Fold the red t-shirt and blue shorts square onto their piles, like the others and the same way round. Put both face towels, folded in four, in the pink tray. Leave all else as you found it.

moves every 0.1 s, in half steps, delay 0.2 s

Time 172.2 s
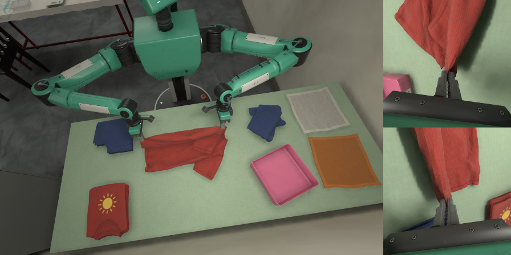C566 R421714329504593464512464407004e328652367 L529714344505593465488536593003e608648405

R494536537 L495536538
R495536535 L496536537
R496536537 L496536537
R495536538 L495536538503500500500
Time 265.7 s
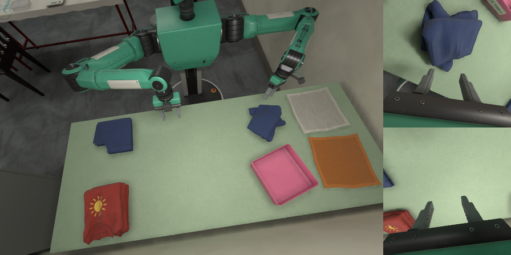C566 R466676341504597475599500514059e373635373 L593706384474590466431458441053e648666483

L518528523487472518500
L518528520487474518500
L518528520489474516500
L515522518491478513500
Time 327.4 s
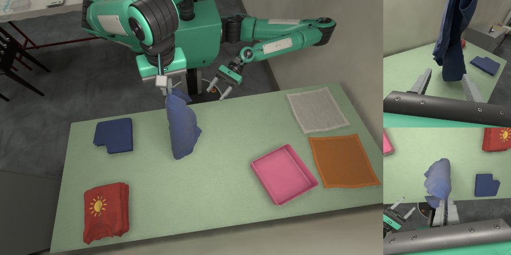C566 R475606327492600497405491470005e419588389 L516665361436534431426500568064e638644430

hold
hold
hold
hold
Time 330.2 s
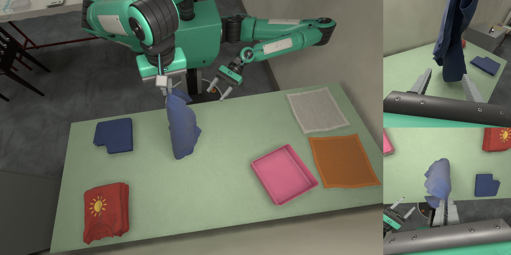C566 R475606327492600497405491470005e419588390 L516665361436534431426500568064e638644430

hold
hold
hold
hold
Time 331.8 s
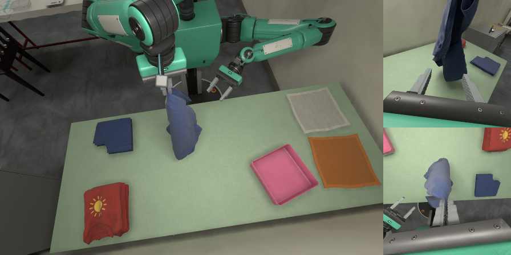C566 R475606327492600497405491470005e419588390 L516665361436534431426500568064e638644430

hold
hold
hold
hold
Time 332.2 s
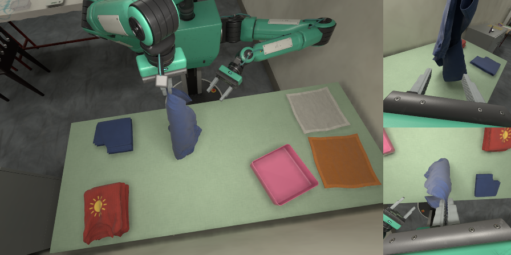C566 R475606327492600497405491470005e419588390 L516665361436534431426500568064e638644430

hold
hold
hold
hold
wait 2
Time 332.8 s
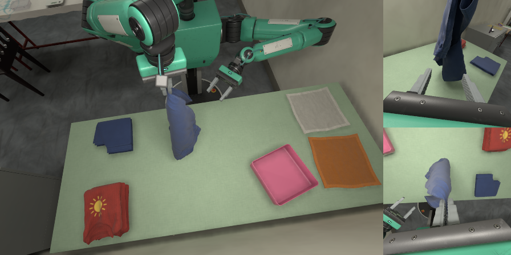C566 R475606327492600497405491470005e419588390 L516665361436534431426500568064e638644430

hold
hold
hold
hold
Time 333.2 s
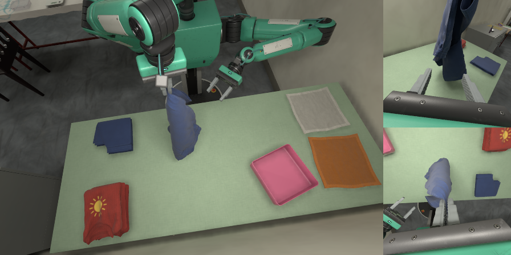C566 R475606327492600497405491470005e419588390 L516665361436534431426500568064e638644430

hold
hold
hold
hold
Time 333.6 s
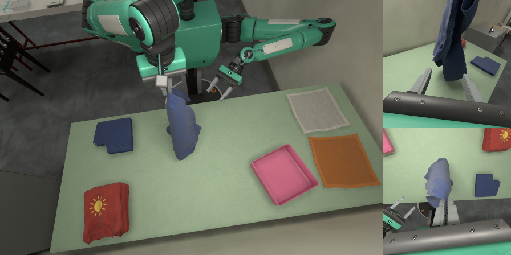C566 R475606327492600497405491470005e419588390 L516665361436534431426500568064e638644430

hold
hold
hold
L494502491500506500506
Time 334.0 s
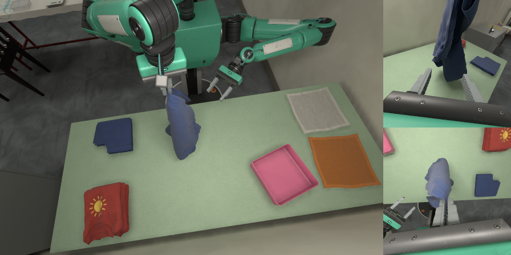C566 R475606327492600497405491470005e419588390 L516665361436534431426500568064e638644430

L489506478500514500515
L484510464500524500500e489482488
L481512457499528502509e483464483
L484510464499524502500e480458483
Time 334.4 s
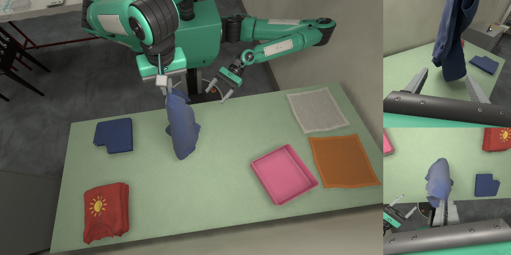C566 R475606327492600497405491470005e419588390 L515666359433534434430500571079e637644430

L487506476500518500500e478450487
L488504482500514500500e474440489
L491502479497510500500e480470483
L493504478497510500508e498538474
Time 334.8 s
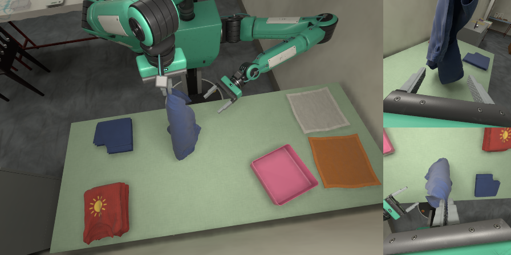C566 R475606327491600497405491470005e419588390 L512668351423534446443499582088e634636427

L491508474500516500500e509598460
L487510469500524500500e504616452
L485510462499528502509e489616446
L483510459498530503500e477606445
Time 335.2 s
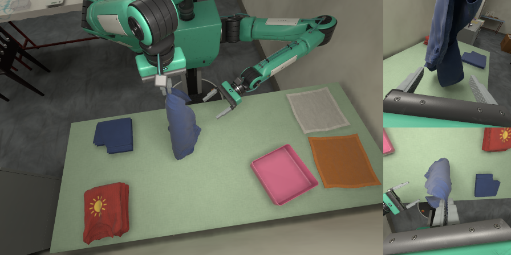C566 R475606327492600497405491470005e419588390 L511669345418533453450500587096e632640422

L483510459498528503505
L487506466498524503500
L491504479499516502500
hold
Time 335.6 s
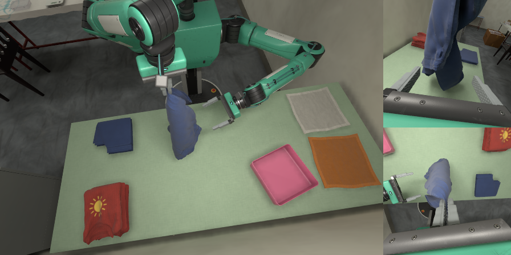C566 R475606327492600497405491470005e419588390 L508673336410532471469500595110e629662411

L496498499
hold
L499498502
hold
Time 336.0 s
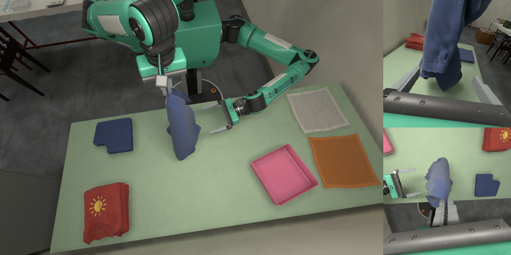C566 R475606327492600497405491470005e419588390 L507673333408531477476500597110e626667408

hold
hold
hold
hold
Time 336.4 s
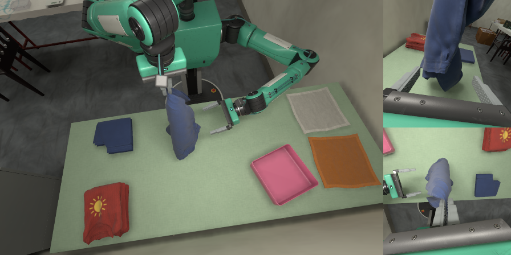C566 R475606327492600497405491470005e419588390 L507673333408531477476500597110e626666408

hold
hold
hold
hold
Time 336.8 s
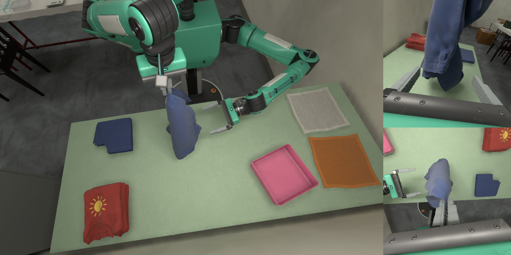C566 R475606327492600497405491470005e419588390 L507673333408531477476500597110e626666408

hold
hold
hold
hold
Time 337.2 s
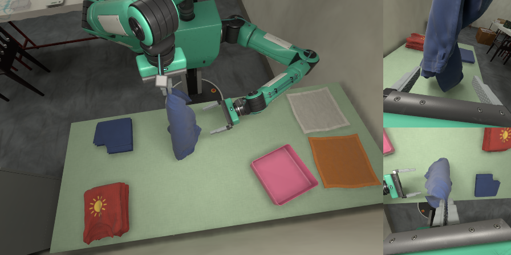C566 R475606327492600497405491470005e419588390 L507673333408531477476500597110e626666408

hold
hold
hold
hold
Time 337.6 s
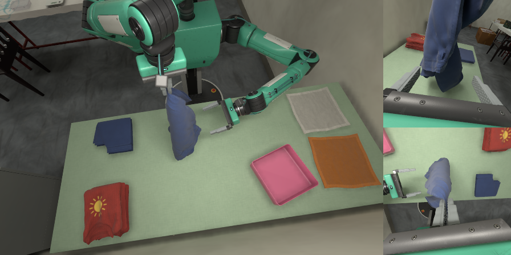C566 R475606327492600497405491470005e419588390 L507673333408531477476500597110e626666408

hold
hold
hold
hold
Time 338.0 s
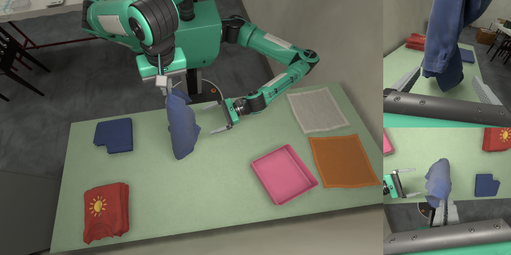C566 R475606327492600497405491470005e419588390 L507673333408531477476500597110e626666408

hold
hold
hold
hold
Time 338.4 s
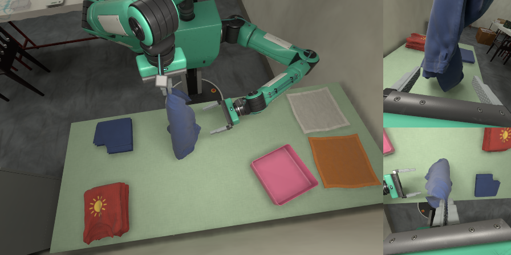C566 R475606327492600497405491470005e419588390 L507673333408531477476500597110e626666408

hold
hold
hold
hold
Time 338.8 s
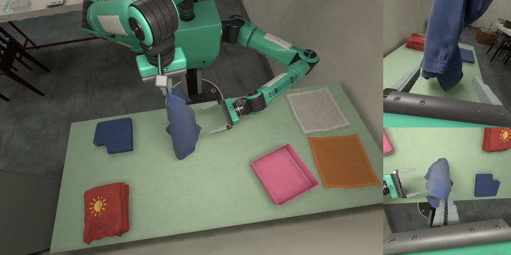C566 R475606327492600497405491470005e419588390 L507673333408531477476500597110e626666408

hold
hold
hold
hold
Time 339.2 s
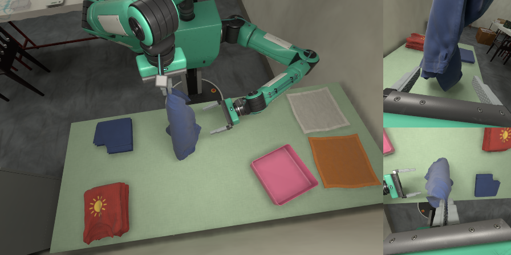C566 R475606327492600497405491470005e419588390 L507673333408531477476500597110e626666408

hold
hold
hold
hold
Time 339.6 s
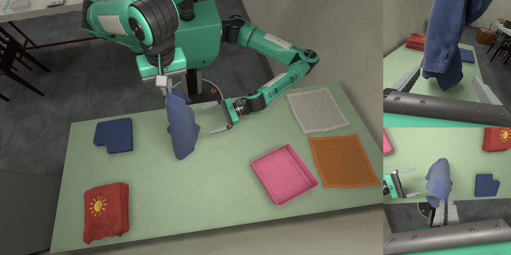C566 R475606327492600497405491470005e419588390 L507673333408531477476500597110e626666408

hold
hold
hold
hold
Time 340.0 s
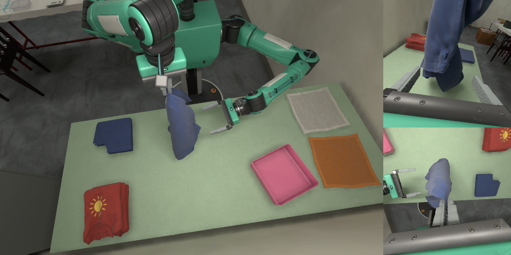C566 R475606327492600497405491470005e419588390 L507673333408531477476500597110e626666408

hold
hold
hold
hold
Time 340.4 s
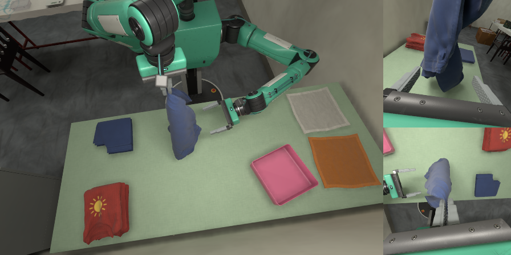C566 R475606327492600497405491470005e419588390 L507673333408531477476500597110e626666408

hold
hold
L493500500500496497496
L488500499502488494489
L481502496504480491500
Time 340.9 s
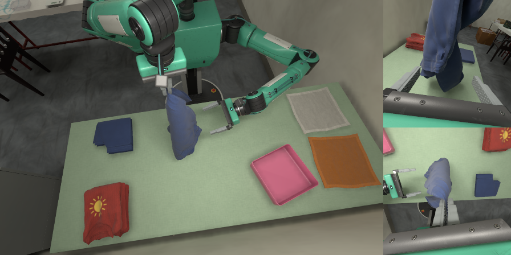C566 R475606327492600497405491470005e419588390 L507673333408531477476500597110e626666408

L476502496504474488492
L472504495505470486500e476380493
L469506495504470488493e459356493
L470506494504478491500e445364491
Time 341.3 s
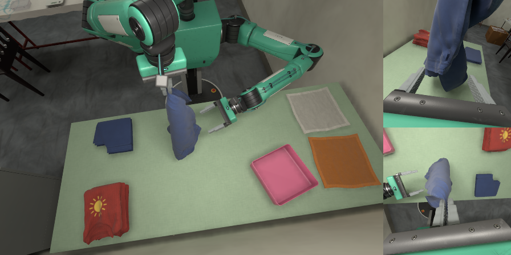C566 R476606327491600497405491470005e419588390 L504674332413537466464500593091e625655407

L470510491505486493494e438390488
L467516484502492497500e438430476
L462520481501496498497e444464468
L467520481e456486469
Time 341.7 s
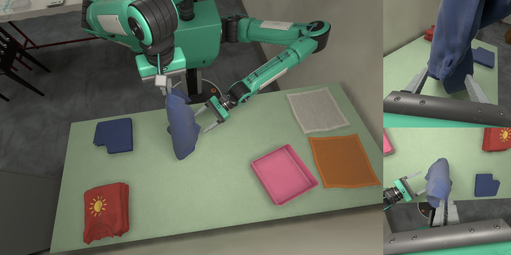C566 R475606327492600497405491470005e419588390 L498675330422543454449500586078e615628406

L476516486e464494475
L486508492
hold
hold
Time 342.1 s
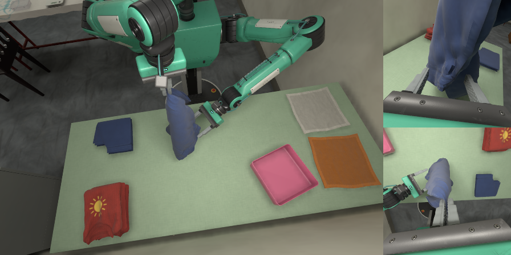C566 R475606327492600497405491470005e419588390 L492679326423544453448500585075e605621401

L499500504498500499480
hold
hold
L498498503
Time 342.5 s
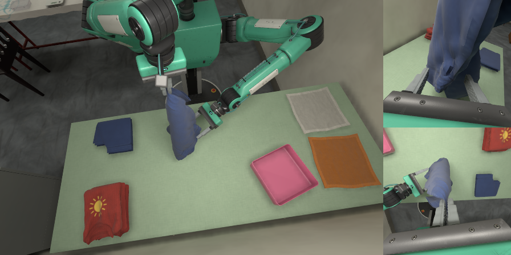C566 R475606327492600497405491470005e419588390 L491680325423544453448500585069e603620400

L498498503500500500478
hold
hold
hold
